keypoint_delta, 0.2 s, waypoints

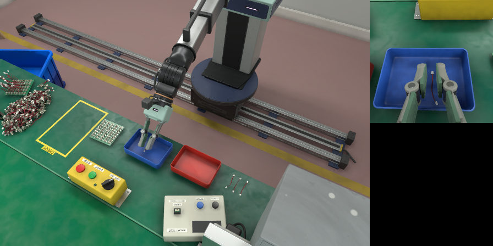R -120 754 528, -36 60 -71, -89 0 45, 14. Camera 786, 0 78 63, 100 0 0

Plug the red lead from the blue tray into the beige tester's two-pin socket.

R500500500505499497494499503
